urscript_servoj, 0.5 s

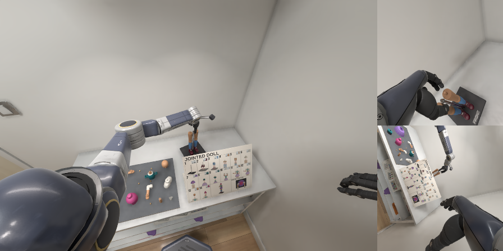R joints 91 65 -45 114 98 -101 -49, 359 -364 494, 30 -17 -94, 51 86 0, 96, tips 15 -12 123, 21 106 124, 4 106 125, -13 107 122, -28 104 102. L joints 24 72 -88 52 44 -57 60, 698 208 255, 0 -2 -100, -94 -33 1, 41, tips 15 -19 125, 24 -75 126, 7 -75 125, -10 -40 64, -21 -39 59. Torso joints 722. Base. Camera 112 28 850, 68 27 -68, 36 -93 0
servoj([1.5920, 1.1400, -0.7795, 1.9854, 1.7072, -1.7586, -0.8607]) # right
rq_move(0) # right
set_thumb([0.015, -0.012, 0.123]) # right
set_index([0.021, 0.106, 0.124]) # right
set_middle([0.004, 0.106, 0.125]) # right
set_ring([-0.013, 0.107, 0.122]) # right
set_little([-0.028, 0.104, 0.102]) # right
servoj([0.4268, 1.2559, -1.5371, 0.9031, 0.7598, -1.0017, 1.0428]) # left
rq_move(145) # left
set_thumb([0.015, -0.019, 0.125]) # left
set_index([0.024, -0.075, 0.126]) # left
set_middle([0.007, -0.075, 0.125]) # left
set_ring([-0.010, -0.040, 0.064]) # left
set_little([-0.021, -0.039, 0.059]) # left
set_torso([0.722])
set_base([0.000, 0.000, 0.0000])

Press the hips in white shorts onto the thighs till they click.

servoj([1.5908, 1.1397, -0.7806, 1.9840, 1.7055, -1.7579, -0.8614]) # right
servoj([0.7646, 1.1954, -1.6607, 1.4161, 0.6202, -1.1345, 1.2137]) # left
set_index([0.024, -0.076, 0.126]) # left
set_middle([0.007, -0.076, 0.125]) # left
set_ring([-0.010, -0.040, 0.066]) # left
set_base([0.000, 0.000, -0.0002])
